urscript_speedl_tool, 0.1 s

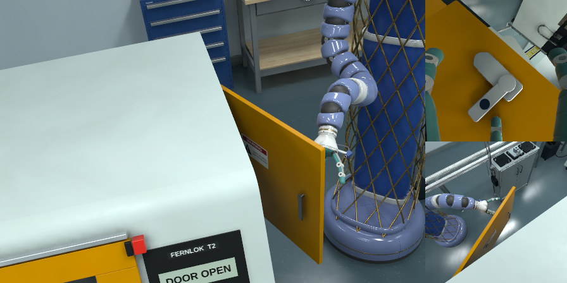R 215 1017 1104, -32 54 -78, -10 -84 -53, 142, tips 0 -82 147, 71 41 147, -70 40 147. Camera 2177, -8 60 80, 99 13 0

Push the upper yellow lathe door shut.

speedl(in_tool([-0.090, 0.093, 0.151, -0.30, -0.18, 0.46]), a=5)
rq_move(0)
set_thumb([0.000, 0.000, 0.000])
set_index([0.000, 0.000, 0.000])
set_middle([0.000, 0.000, 0.000])
